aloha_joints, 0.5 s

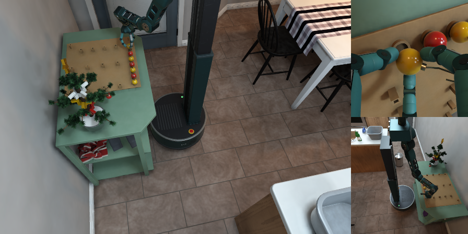R joints 48 19 70 -21 -95 -102, 331 -266 877, 10 37 -92, 62 70 35, 34, tips 0 -25 152, 22 12 152, -22 13 152. Torso joints 830. Base. Camera 288 1121 2048, -12 -52 -85, -98 20 2
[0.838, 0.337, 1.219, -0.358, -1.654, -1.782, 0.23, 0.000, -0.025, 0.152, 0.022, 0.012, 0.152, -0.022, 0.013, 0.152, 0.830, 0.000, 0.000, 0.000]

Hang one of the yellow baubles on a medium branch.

[0.839, 0.330, 1.343, -0.364, -1.765, -1.826, 0.13, 0.000, -0.020, 0.150, 0.014, 0.008, 0.149, -0.015, 0.009, 0.149, 0.830, 0.000, 0.000, 0.000]
